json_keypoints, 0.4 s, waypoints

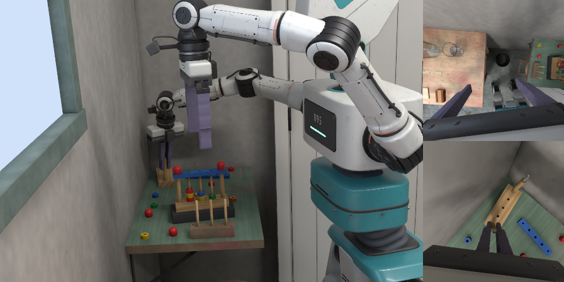R 473 -682 80, 7 -19 -98, -94 -34 0, 13. L 474 121 415, 0 0 -100, 0 -100 0, 128. Base. Camera 674 1291 750, -18 -94 -28, -98 21 -6
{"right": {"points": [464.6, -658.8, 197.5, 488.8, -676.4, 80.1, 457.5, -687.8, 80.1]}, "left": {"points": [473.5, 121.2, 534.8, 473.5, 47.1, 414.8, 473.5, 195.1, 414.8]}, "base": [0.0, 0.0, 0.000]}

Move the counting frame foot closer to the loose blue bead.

{"right": {"points": [464.5, -655.2, 207.5, 482.6, -675.1, 90.1, 463.5, -682.0, 90.1]}, "base": [-0.1, 0.0, 0.000]}
